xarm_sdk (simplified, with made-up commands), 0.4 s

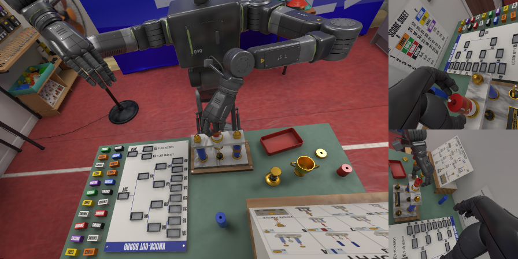R 399 -294 1370, 0 1 -100, 64 77 0, 96, tips 15 -12 123, 21 106 124, 4 106 125, -13 107 122, -28 104 102. L 446 6 1129, 0 0 -100, -71 71 0, 44, tips 15 -17 124, 24 -76 126, 6 -76 125, -10 -40 66, -21 -39 59. Base. Camera 828 28 1641, -59 -15 -80, -1 98 -18
right.set_servo_cartesian([399.0, -294.5, 1369.8, 179.8, -0.3, 140.3])
right.set_gripper_position(850)
right.move_thumb(15.0, -12.0, 123.1)
right.move_index(21.1, 105.6, 124.2)
right.move_middle(4.0, 106.3, 125.3)
right.move_ring(-12.5, 106.7, 121.6)
right.move_little(-28.1, 104.4, 102.2)
left.set_servo_cartesian([446.5, 5.8, 1128.9, -180.0, 0.1, -134.9])
left.set_gripper_position(389)
left.move_thumb(14.8, -16.9, 124.3)
left.move_index(23.9, -75.8, 125.5)
left.move_middle(5.9, -75.8, 125.2)
left.move_ring(-10.2, -40.4, 66.0)
left.move_little(-21.3, -39.3, 59.3)
base.move(0.0, 0.0, 0.0)

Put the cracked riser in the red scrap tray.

right.set_servo_cartesian([399.0, -294.5, 1369.9, 179.8, -0.3, 140.3])
left.set_servo_cartesian([446.9, 5.8, 1129.0, -180.0, 0.1, -134.9])
left.set_gripper_position(267)
left.move_thumb(14.8, -23.2, 124.3)
left.move_index(23.9, -67.1, 125.5)
left.move_middle(5.9, -67.6, 125.2)
left.move_ring(-10.3, -40.5, 66.0)
left.move_little(-20.8, -39.3, 59.3)
base.move(0.0, -0.1, 0.0)
